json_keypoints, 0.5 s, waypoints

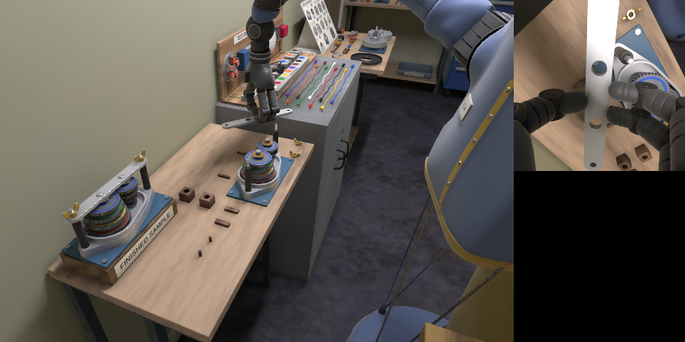R 648 -248 150, 1 0 -100, -62 78 -1, 20, tips 0 -24 160, 15 19 160, -15 19 161. Base. Camera 468 725 656, 15 -80 -58, -98 -19 0
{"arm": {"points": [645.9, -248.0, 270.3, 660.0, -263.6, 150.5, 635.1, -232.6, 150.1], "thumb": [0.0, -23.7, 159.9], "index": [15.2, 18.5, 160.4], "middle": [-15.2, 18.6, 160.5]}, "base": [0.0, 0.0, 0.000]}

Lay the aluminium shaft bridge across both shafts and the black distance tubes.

{"arm": {"points": [628.5, -193.0, 286.0, 640.0, -199.2, 166.0, 618.7, -186.6, 165.9], "thumb": [0.0, -8.7, 151.0], "index": [15.2, 7.0, 154.3], "middle": [-15.2, 8.0, 155.4]}}
